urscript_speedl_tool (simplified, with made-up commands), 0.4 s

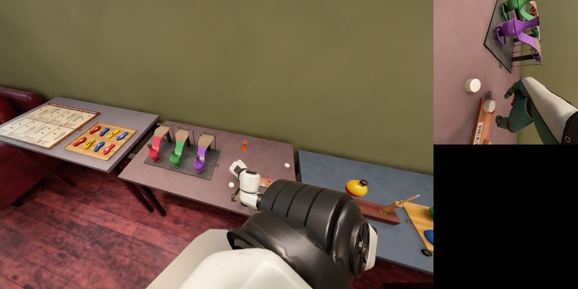R 129 690 445, 42 81 41, -71 0 71, 27, tips 15 17 124, 15 76 125, 6 43 74, -10 40 66, -22 39 60. Base. Head -44 46. Camera 758, 0 73 69, 100 0 0

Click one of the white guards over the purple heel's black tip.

speedl(in_tool([0.006, -0.008, 0.015, 0.01, 0.00, 0.02]), a=5)
rq_move(182)
set_thumb([0.000, 0.000, 0.000])
set_index([0.000, 0.000, 0.000])
set_middle([0.000, 0.000, 0.000])
set_ring([0.000, 0.000, 0.000])
set_little([0.000, 0.000, 0.000])
set_base([0.000, 0.000, 0.000])
set_head([0.00, 0.00])
